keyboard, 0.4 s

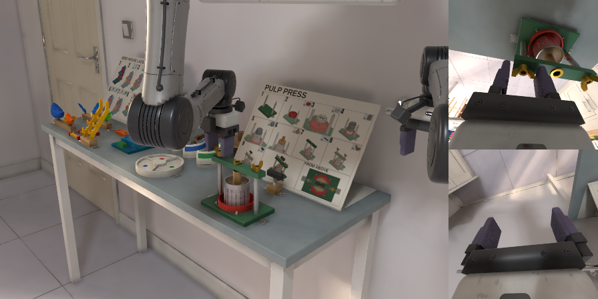R 411 301 796, 3 100 -2, -61 4 79, 94. L -12 393 1084, 1 100 0, 71 0 -71, 46. Base. Camera 549, 0 34 94, 100 0 0

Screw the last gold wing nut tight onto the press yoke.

L> q1 x18
